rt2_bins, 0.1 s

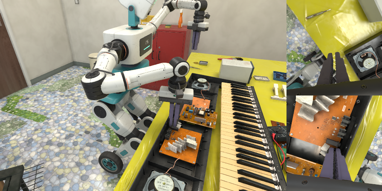R 410 -373 36, 0 1 -100, -99 -14 0, 6. L 400 269 207, 0 0 -100, 91 -42 0, 8. Base. Camera 506 -974 516, -32 81 -50, 93 36 0

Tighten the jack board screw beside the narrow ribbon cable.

0 127 127 128 128 128 160 214 128 128 128 128 128 128 238 128 128 128
